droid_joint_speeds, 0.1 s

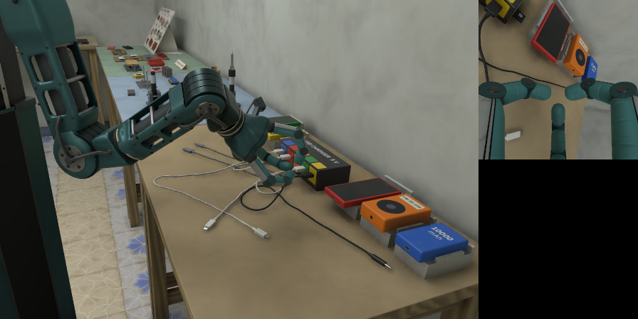R joints -4 5 121 41 -99 47, 516 126 968, 78 24 -57, 53 -75 40, 21, tips 0 -19 137, 16 9 136, -17 10 137. Torso joints 707. Base. Camera 608 -568 1296, -26 87 -41, 96 29 2

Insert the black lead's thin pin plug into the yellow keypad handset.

[0.02, -0.07, 0.14, 0.02, -0.04, 0.02, 0.85, 0.000, 0.000, 0.000, 0.000, 0.000, 0.000, 0.000, 0.000, 0.000, 0.000, 0.080, 0.001, 0.28]
